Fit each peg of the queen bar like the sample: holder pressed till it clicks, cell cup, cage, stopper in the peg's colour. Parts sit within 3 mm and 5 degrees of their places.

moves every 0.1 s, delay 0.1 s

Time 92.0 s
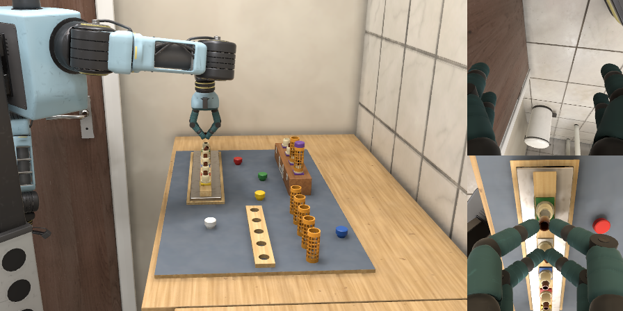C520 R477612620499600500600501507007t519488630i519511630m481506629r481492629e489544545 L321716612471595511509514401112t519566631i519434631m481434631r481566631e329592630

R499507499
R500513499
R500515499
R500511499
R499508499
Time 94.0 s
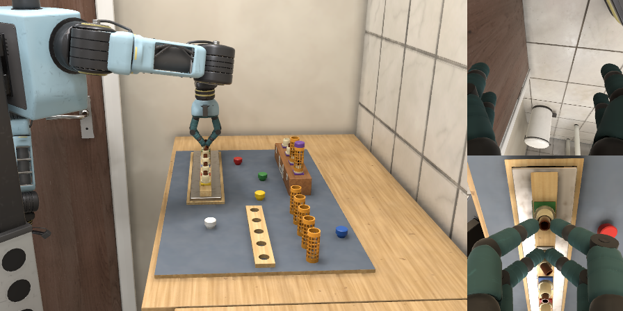C520 R477617620500600500600500507011t519486631i519513631m481507629r481491629e488546546 L321716612471595511509514401112t519566631i519434631m481434631r481566631e329592630

R499498498t500489500i500512500m500516502r500486502
R499491495500502500500i500510500m500514501r500487501
R499484489500504500500t500496500m500509501r500491501
R499482473500508499500e511489477
R500485459500512499500e515488462
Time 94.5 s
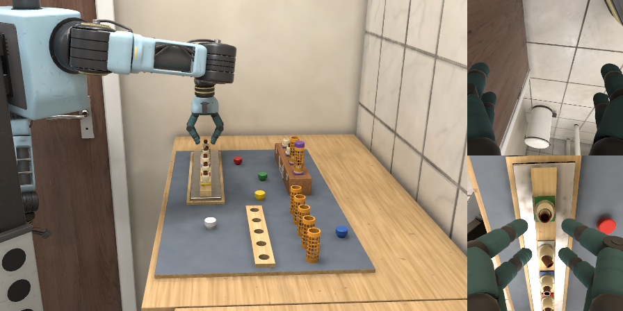C520 R477615619500600500600500505034t519475631i519525631m481523631r481477630e489545544 L321716612471595511509514401112t519566631i519434631m481434631r481566631e329592630

R500490456500513499500r500498500
R500494463500511500500m500501500
R499497478
R499499490
hold
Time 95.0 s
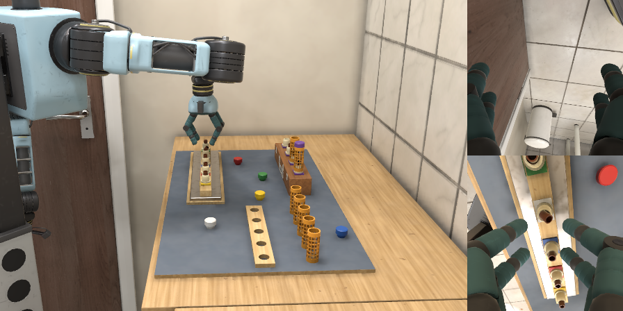C520 R478611604501600501599499489035t519474631i519526631m481525631r481474631e494542530 L321716612471595511509514401112t519566631i519434631m481434631r481566631e329592630

hold
hold
R500508498500500501500t500506500i500494500m500494500r500505500
R501517497t500512500i500488500m500488500r500511500
R501520498t500512500i500488500m500488500r500511500
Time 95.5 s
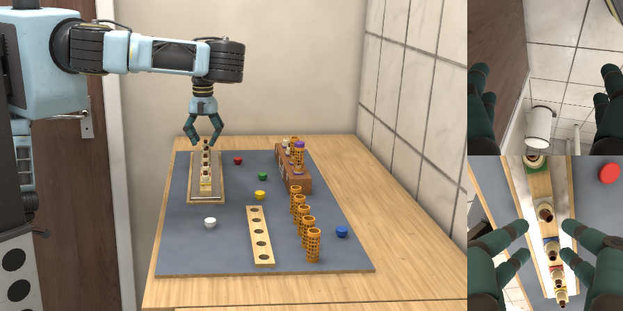C520 R478612603500600500599500489029t519478631i519523631m481523631r481476631e494542530 L321716612471595511509514401112t519566631i519434631m481434631r481566631e329592630

R500516499t500505500i500495500m500495500r500507500
R500509499t500503500i500496500m500496500r500504500
Ri500497499m500497499
Rt500504498i500493497m500493497r500505498
Rt500504498
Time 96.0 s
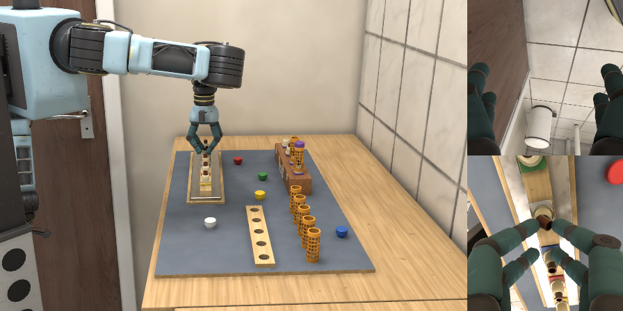C520 R478618603500600500599500489011t519487631i519514631m481513631r481486631e494545530 L321716612471595511509514401112t519566631i519434631m481434631r481566631e329592630

Rt500504498i500493498m500495498r500505498
Ri500495499
Rt500502500
Rm500499500
hold
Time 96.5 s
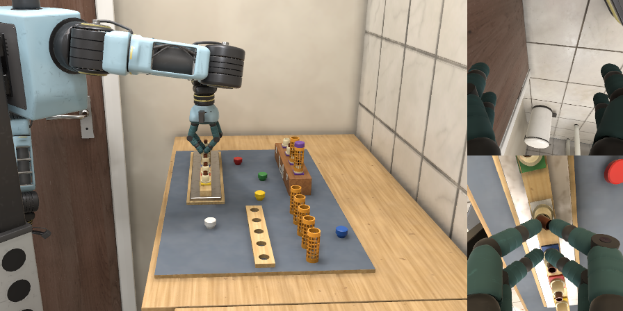C520 R478617603500600500599500489006t519489630i519512630m481507628r481491629e494545530 L321716612471595511509514401112t519566631i519434631m481434631r481566631e329592630

hold
R499500500i500497499
R499499500t500501500i500499500
Rt500499500i500501500m500501500r500499500
Rt500496500i500503500m500504500r500496500
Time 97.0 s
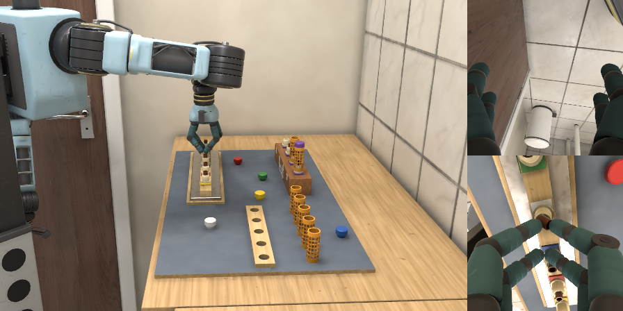C520 R478617603500600500599500489007t519489630i519512630m481507628r481491629e494545530 L321716612471595511509514401112t519566631i519434631m481434631r481566631e329592630

Rt500494500i500505500m500506500r500494500
R500498499t500482501i500518500m500519502r500482502
R500490497m500519502r500483502
R502480493i500511500m500515502r500487502
R509475478m500508501r500493501
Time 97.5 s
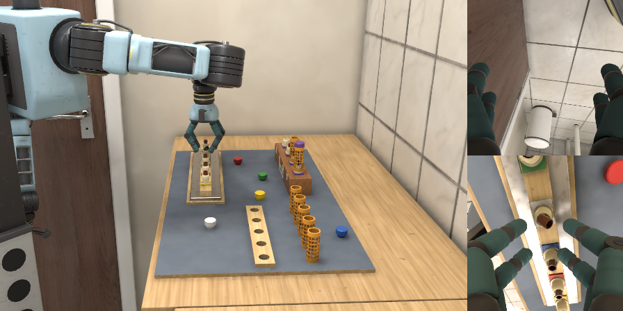C520 R478616603500600500599500489040t519472631i519528631m481524630r481475630e494545530 L321716612471595511509514401112t519566631i519434631m481434631r481566631e329592630

R517476461m500504501
R524484446t500499500r500498500e504487445
R528492439m500502500
R529498437r500499500
R529500436
